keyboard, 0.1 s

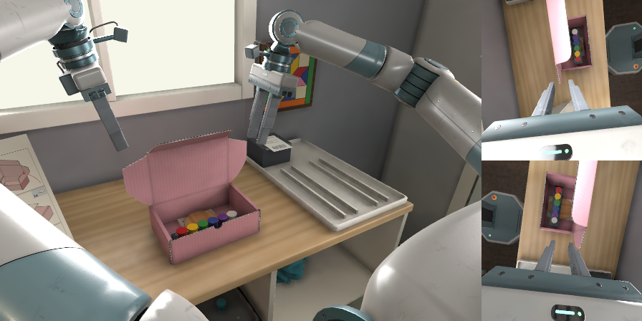R 46 311 741, -22 97 -10, -50 -3 86, 33. L -254 269 615, 18 97 17, 51 5 -86, 36. Base. Camera 534, 1 46 89, 100 -1 0

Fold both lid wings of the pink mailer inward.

R> a5 f1 w11 L> a1 f6 w1
